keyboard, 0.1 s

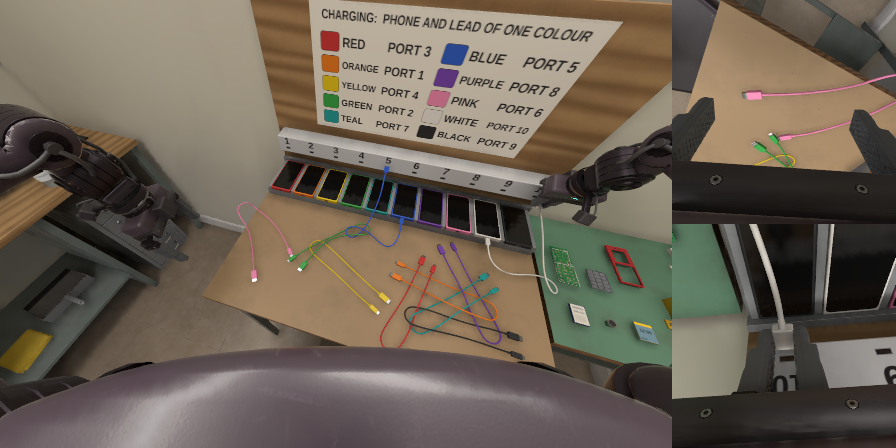R 577 487 410, 12 92 37, -96 0 30, 15. L -359 460 288, 25 97 3, -13 0 99, 110. Base. Head 0 55. Camera 638, 0 82 57, 100 0 0

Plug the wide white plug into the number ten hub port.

R> d1 w3 x15
